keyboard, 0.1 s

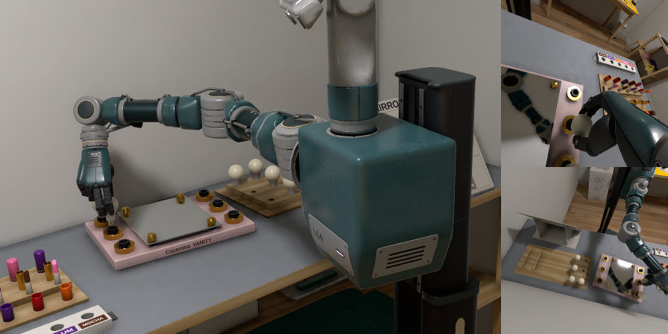R -376 565 1445, -1 97 25, 4 25 -97, 36, tips 15 20 124, 24 70 125, 6 71 125, -10 43 56, -22 42 51. Base. Camera 677, -2 32 95, 100 7 0

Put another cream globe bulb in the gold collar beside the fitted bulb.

> f4 x15
